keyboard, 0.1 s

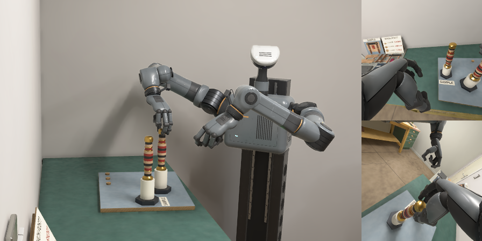R -56 381 1842, 0 100 1, 49 1 -87, 36, tips 17 21 124, 26 73 125, 6 73 124, -13 40 66. L 111 390 1640, -18 90 39, 77 -11 63, 25, tips 18 -18 108, 26 -74 109, 6 -44 75, -13 -40 66. Camera 648, 1 18 98, 100 -4 0

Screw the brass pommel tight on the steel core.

R> q12 x1
